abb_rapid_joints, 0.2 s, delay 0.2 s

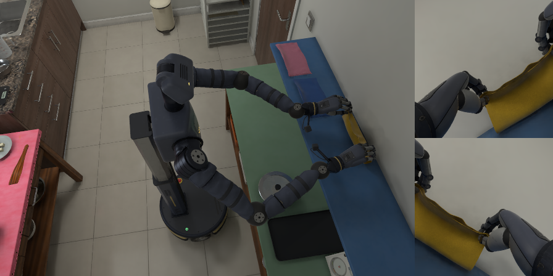R joints 52 40 -42 79 -18 -16 71, 790 -287 1311, 88 9 -47, 47 8 88, 1, tips 15 42 123, 21 56 125, 4 59 125, -12 53 122, -27 55 109. L joints 73 1 -76 58 -33 -43 95, 798 -86 1312, 87 -16 -47, -46 12 -88, 0, tips 17 -44 122, 21 -58 125, 4 -55 124, -12 -52 122, -28 -54 109. Torso joints 901. Base. Camera 100 -701 2378, 5 50 -86, 98 -19 -6
T_ROB_R: MoveAbsJ [52.0,40.4,-41.8,78.9,-17.9,-15.9,71.0], vmax, fine, tool0;
T_ROB_R: g_MoveTo 0.8;
T_ROB_R: Set_thumb [15.5,41.6,122.9];
T_ROB_R: Set_index [21.2,56.1,124.8];
T_ROB_R: Set_middle [3.9,58.6,125.1];
T_ROB_R: Set_ring [-12.4,53.1,121.6];
T_ROB_R: Set_little [-27.2,55.0,109.4];
T_ROB_L: MoveAbsJ [72.7,1.1,-75.5,57.9,-32.8,-42.9,94.6], vmax, fine, tool0;
T_ROB_L: g_MoveTo 0.0;
T_ROB_L: Set_thumb [16.5,-44.5,121.8];
T_ROB_L: Set_index [21.4,-58.2,125.2];
T_ROB_L: Set_middle [4.5,-55.4,124.4];
T_ROB_L: Set_ring [-12.4,-52.2,121.5];
T_ROB_L: Set_little [-28.0,-54.1,109.4];
Set_torso [901.4];
Set_base [0.0,0.0,0.0];

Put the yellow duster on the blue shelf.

T_ROB_R: MoveAbsJ [45.6,41.9,-38.1,84.8,-20.7,-17.3,71.9], vmax, fine, tool0;
T_ROB_R: g_MoveTo 0.5;
T_ROB_R: Set_thumb [15.6,44.7,121.7];
T_ROB_R: Set_index [20.9,53.1,123.8];
T_ROB_R: Set_middle [4.1,57.1,123.9];
T_ROB_R: Set_ring [-12.4,53.0,121.6];
T_ROB_R: Set_little [-27.1,54.9,109.4];
T_ROB_L: MoveAbsJ [69.7,3.8,-76.4,65.1,-33.7,-47.2,93.8], vmax, fine, tool0;
T_ROB_L: Set_thumb [17.2,-52.9,118.6];
T_ROB_L: Set_index [20.4,-49.8,122.1];
T_ROB_L: Set_middle [3.7,-53.8,123.8];
T_ROB_L: Set_ring [-12.4,-52.8,121.5];
T_ROB_L: Set_little [-27.9,-54.7,109.4];
Set_torso [902.7];
